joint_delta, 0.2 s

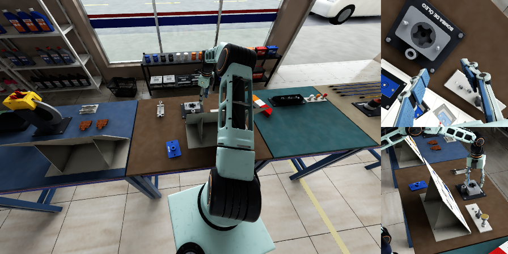R joints 25 60 18 59 -16 63 -52, 653 -180 119, 0 1 -100, 69 -72 -1, 68. Torso joints 418. Camera -9 114 727, 58 -17 -79, -29 -96 0

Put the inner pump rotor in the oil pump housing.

R548490499507502505453500
